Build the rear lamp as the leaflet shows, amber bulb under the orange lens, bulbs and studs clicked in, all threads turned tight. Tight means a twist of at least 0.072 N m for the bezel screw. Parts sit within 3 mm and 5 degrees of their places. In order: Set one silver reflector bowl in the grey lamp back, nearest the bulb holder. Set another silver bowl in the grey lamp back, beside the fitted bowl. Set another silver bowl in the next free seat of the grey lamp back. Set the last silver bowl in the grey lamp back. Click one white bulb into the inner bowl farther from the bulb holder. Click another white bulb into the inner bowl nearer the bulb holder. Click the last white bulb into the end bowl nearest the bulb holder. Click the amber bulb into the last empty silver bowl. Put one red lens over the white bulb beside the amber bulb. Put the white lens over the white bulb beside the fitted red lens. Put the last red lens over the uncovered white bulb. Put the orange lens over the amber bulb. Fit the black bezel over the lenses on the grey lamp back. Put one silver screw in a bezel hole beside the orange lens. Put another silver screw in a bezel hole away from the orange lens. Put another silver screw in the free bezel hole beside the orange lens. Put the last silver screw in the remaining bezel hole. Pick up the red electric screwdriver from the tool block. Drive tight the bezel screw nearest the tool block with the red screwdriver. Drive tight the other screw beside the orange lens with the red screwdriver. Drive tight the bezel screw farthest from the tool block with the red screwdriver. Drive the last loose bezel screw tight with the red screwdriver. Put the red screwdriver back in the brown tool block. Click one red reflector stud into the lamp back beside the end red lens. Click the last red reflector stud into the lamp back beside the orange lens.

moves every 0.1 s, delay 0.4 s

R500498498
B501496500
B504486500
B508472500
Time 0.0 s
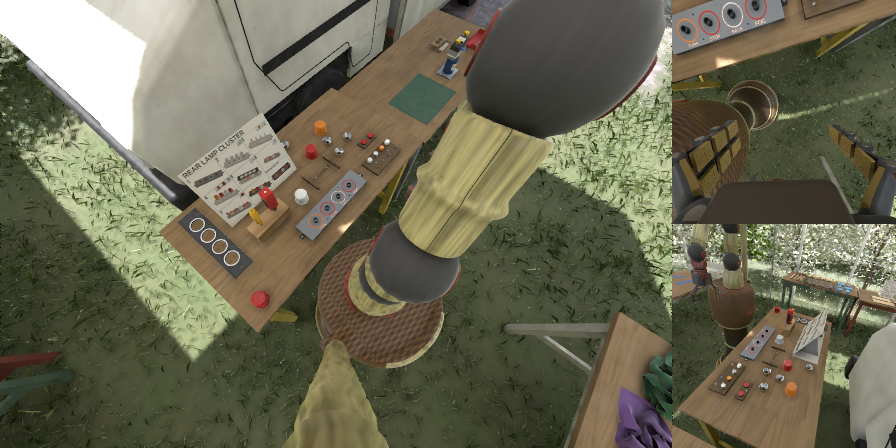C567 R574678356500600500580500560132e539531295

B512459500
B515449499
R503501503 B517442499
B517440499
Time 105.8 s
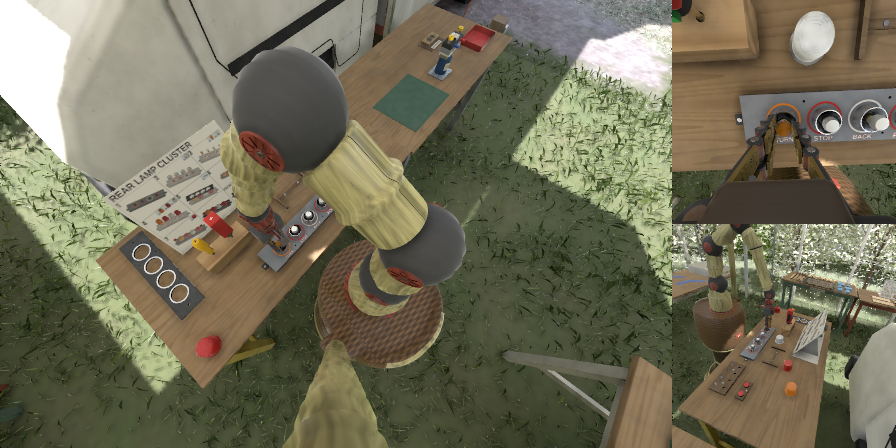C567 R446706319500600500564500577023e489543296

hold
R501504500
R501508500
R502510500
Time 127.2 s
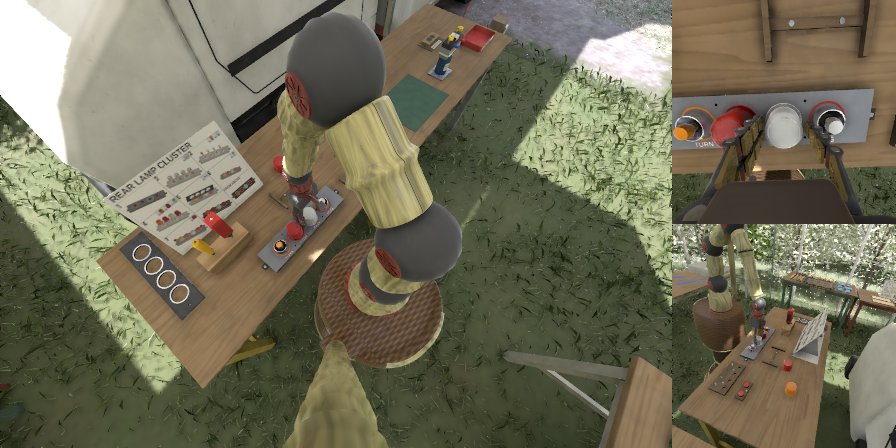C567 R472708349500600500564500577066e499545313

R478488543
R475493548
R475496549
R475498548
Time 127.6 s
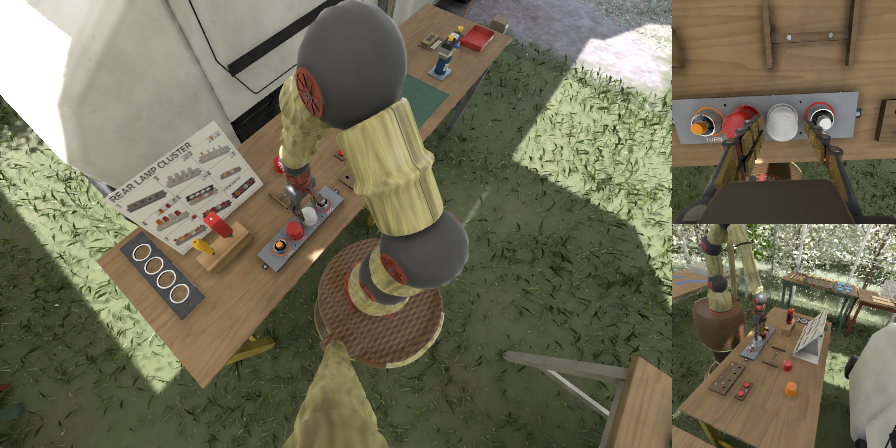C567 R470699352500600500564500577066e503541308

R475497548
R475498548
R475499549
R475500549
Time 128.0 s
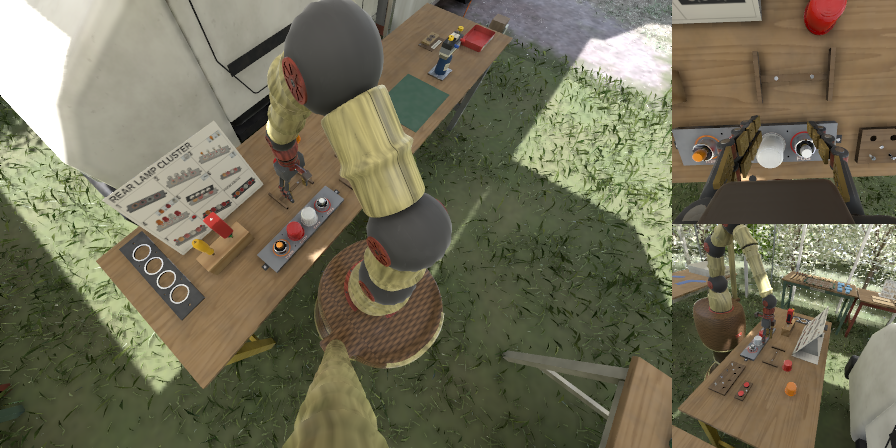C567 R460696371500600499564500577074e498545317

R475501548
R478503543
R482505536
R488507523
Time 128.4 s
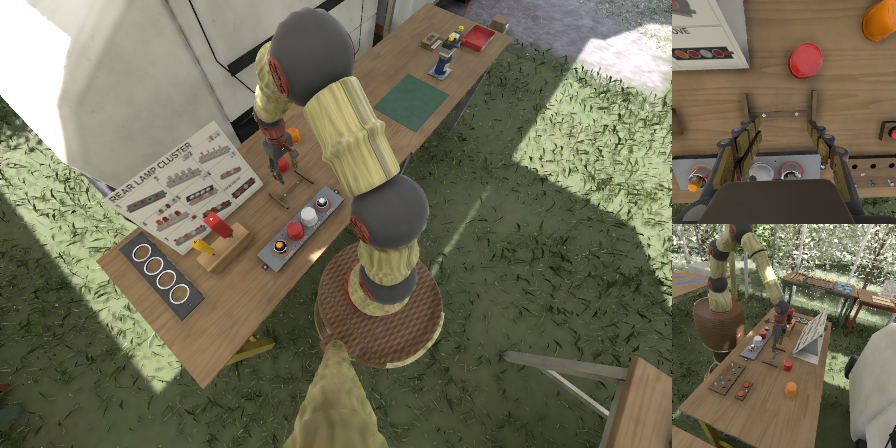C567 R449696391500600499564500577074e491553329

R494509511
R499507503
R501504500
R501501499
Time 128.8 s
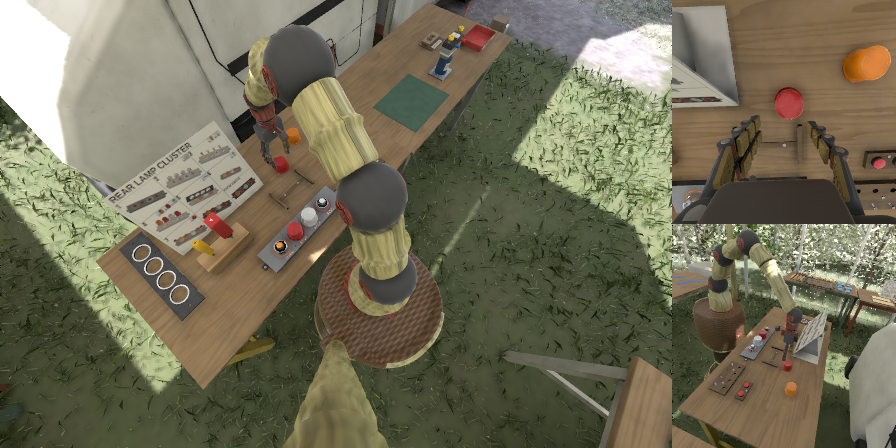C567 R440697409501600499564500577074e485563340

hold
hold
hold
R500507502
